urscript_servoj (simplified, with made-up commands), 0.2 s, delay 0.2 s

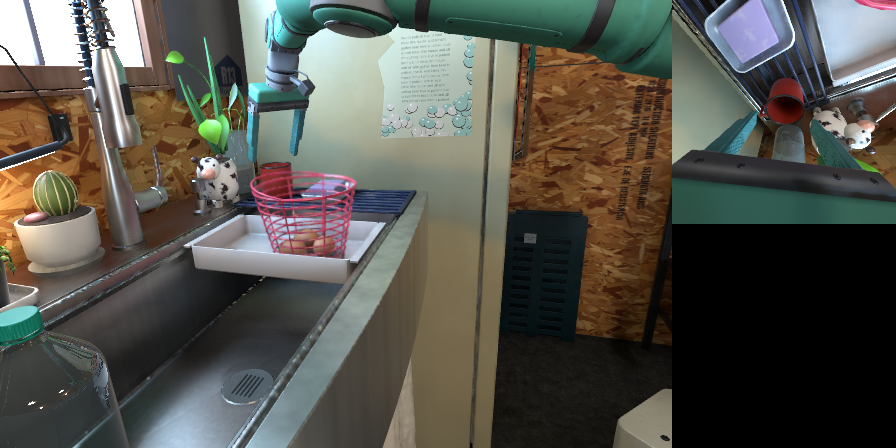R joints 35 103 98 71 85 65 156, 341 -769 1070, 5 -40 -91, 99 13 0, 100. Camera 681 205 1222, -43 -85 -32, -88 47 -6
servoj([0.6094, 1.7907, 1.7042, 1.2374, 1.4862, 1.1354, 2.7196])
rq_move(57)

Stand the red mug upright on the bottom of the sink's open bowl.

servoj([0.6074, 1.7769, 1.7146, 1.2449, 1.5002, 1.1199, 2.7118])
